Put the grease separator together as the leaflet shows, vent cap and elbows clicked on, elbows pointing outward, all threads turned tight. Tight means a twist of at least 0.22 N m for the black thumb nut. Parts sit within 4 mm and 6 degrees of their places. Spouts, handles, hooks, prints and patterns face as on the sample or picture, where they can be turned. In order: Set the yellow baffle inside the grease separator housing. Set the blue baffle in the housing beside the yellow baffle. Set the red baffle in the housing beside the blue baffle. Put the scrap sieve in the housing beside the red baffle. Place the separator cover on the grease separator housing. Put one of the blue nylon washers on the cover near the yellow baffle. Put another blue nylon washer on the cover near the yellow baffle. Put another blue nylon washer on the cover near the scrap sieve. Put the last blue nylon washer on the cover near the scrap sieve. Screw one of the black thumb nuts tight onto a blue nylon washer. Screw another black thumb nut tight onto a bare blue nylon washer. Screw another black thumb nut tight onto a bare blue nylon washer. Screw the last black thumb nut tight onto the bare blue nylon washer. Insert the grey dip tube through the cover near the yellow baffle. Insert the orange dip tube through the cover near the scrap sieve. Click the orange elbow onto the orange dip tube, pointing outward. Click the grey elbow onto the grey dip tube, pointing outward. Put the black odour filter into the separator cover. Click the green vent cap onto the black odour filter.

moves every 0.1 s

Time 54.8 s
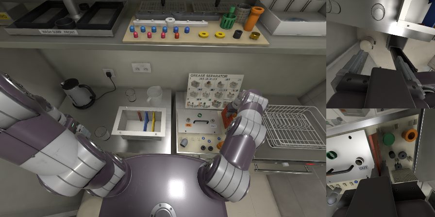C557 R622709374500600500600500495008e591612327 L401643305500600500600500498094e440537274

R500465499
R500460499
R499452499
R495446499
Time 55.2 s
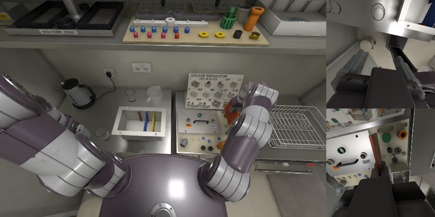C557 R622691373500600500600500495008e590598326 L401643305500600500600500498094e440537274

R481448496
R466455494
R454465491
R447475490
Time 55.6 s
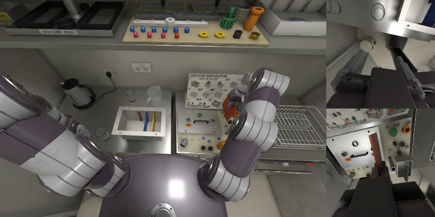C557 R607675371500600500600500495008e582579322 L401643305500600500600500498094e440537274

R443482490
R443486490
R443488490
R442489489
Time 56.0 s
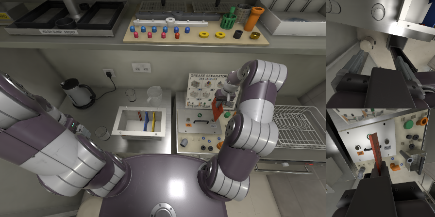C557 R584670367500600500600500495008e569567319 L401643305500600500600500498094e440537274

R442489489
R442489489
R442489489
R442489490e470485494 Le500501500
